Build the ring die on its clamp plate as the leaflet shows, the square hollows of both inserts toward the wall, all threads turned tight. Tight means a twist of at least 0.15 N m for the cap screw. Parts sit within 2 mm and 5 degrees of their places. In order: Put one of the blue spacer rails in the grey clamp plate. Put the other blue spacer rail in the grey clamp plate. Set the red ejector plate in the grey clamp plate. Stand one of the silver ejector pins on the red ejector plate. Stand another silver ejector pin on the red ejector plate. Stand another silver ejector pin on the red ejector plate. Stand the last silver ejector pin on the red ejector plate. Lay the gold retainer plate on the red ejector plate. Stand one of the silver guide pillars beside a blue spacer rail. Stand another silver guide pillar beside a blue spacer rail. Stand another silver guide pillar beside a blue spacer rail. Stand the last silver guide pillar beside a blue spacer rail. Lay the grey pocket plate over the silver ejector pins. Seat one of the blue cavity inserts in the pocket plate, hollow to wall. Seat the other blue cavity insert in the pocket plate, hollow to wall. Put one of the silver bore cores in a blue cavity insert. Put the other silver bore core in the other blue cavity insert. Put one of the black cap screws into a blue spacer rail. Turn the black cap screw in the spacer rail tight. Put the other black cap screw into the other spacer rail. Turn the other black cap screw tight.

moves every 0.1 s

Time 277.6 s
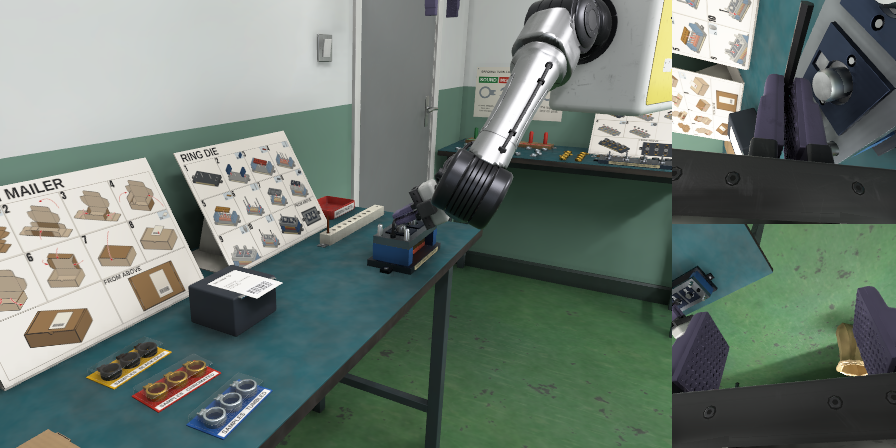C517 R580467677500600500572500569094e660436664 L538584545418548531545588483006e557544454

L504501499499510499500
L503501499
hold
hold
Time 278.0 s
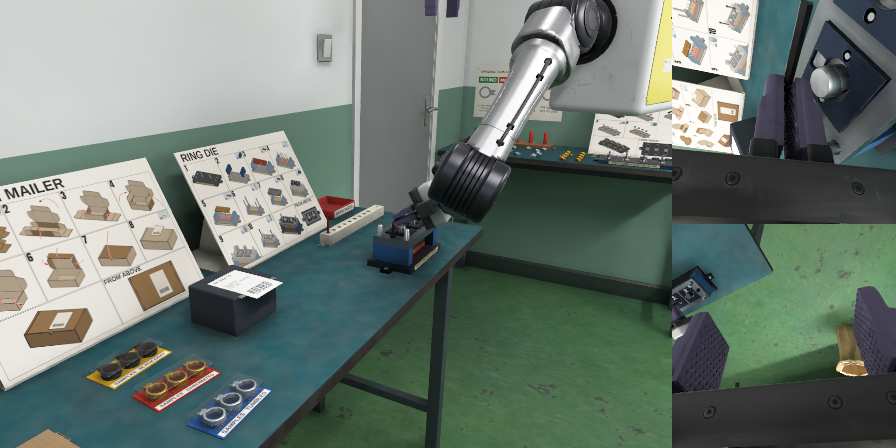C517 R580467677500600500572500569094e660436664 L538584545420549535545587481006e555541453

L500501500499496500500e500505505
L498500500500491500500
L498497500500492500500
L499493500
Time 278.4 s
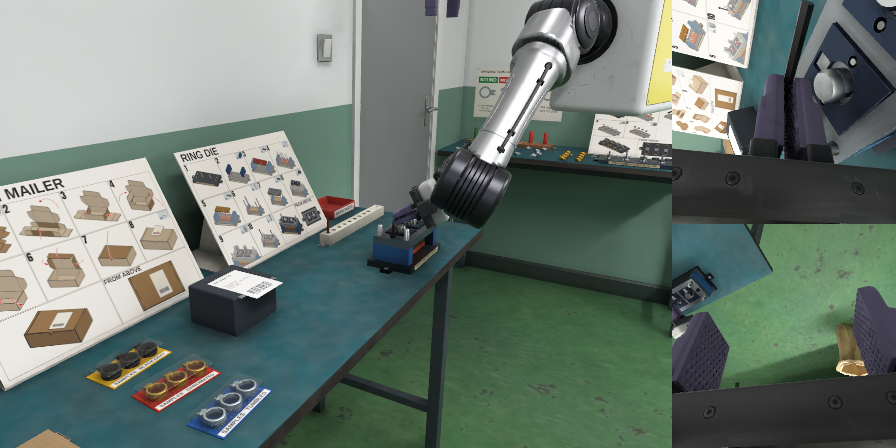C517 R581467677500600500572500569094e660436664 L537584546417549528546587485005e556544455

L501489501500500500500
L504488505500503500500
L511488517500511500500
L519489528500520500500
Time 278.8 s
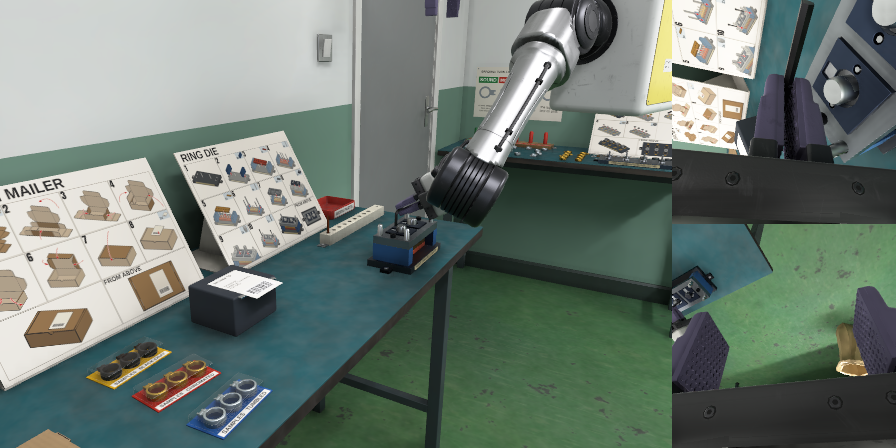C517 R581467677500600500572500569094e660436664 L541579550421549536545587480005e555544455

L526492537500527500500
L530495542500532499500
L532498545495534494500
L532499544489535489500e471494527
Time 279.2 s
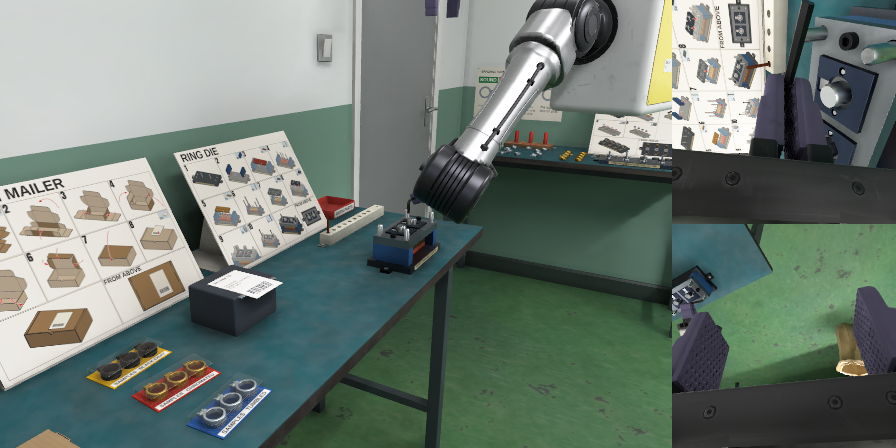C517 R581467677500600500572500569094e660436664 L553577567446555564535584458005e550544460

L531499544485535488500e466493536
L529500542484535490500e466493544
L529500542483535492500e468493553
L528500542482534494500
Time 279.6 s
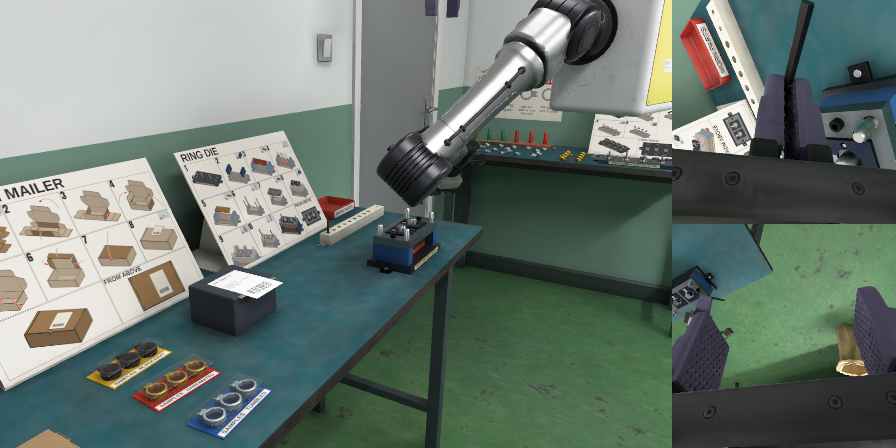C517 R581467677500600500572500569094e660436664 L564578582482573566520569430005e537542478

L527499542481534497500
L526500542480535499500
L524501541480535502500
L523503541481534504500
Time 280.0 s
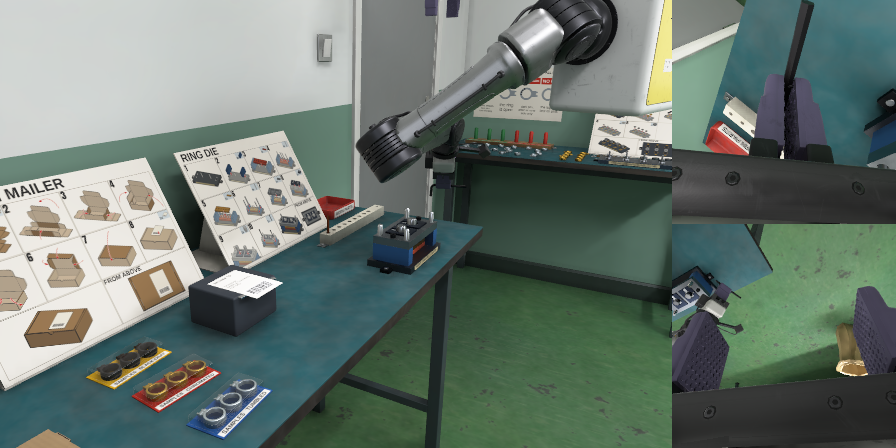C517 R581467677500600500572500569094e660436664 L576578601513590541475543413005e529538508

L521511539482532506500
L519521536483530508500
L514534528484523509500
L510544519485516510500
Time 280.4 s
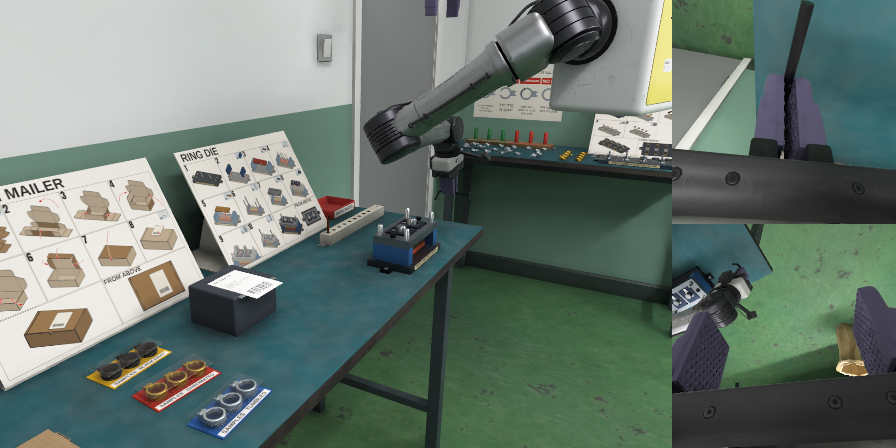C517 R581467677500600500572500569094e660436664 L582586614514598516442521421005e533535537

L505548509486509511500
L502545503488503510500
L500533500493500506500
L499522499498500503500
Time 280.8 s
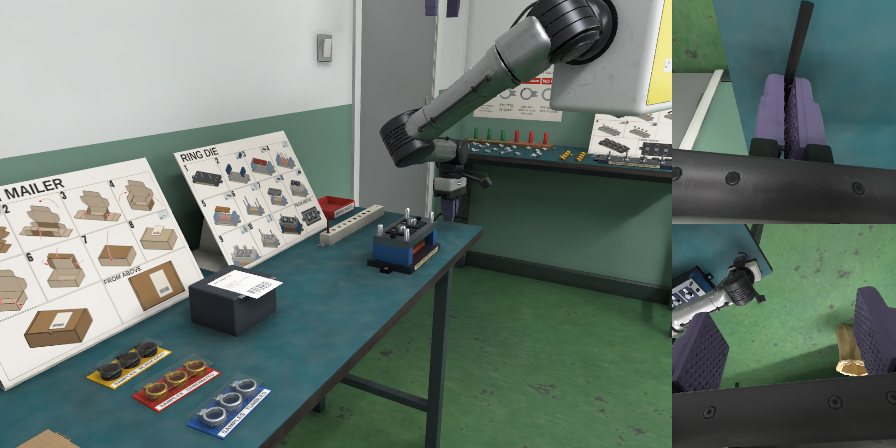C517 R581467677500600500572500569094e660436664 L584605617502600498435500424005e542539549

L499515499501500502500
L500512500502500502500
L501511500
L500510500
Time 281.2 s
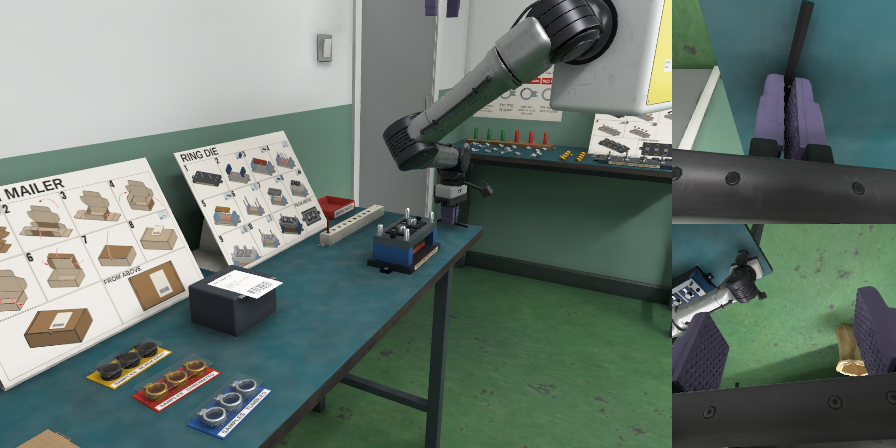C517 R581467677500600500572500569094e660436664 L584610617499600500435500424006e544541549

L499508499
L498506498
hold
hold
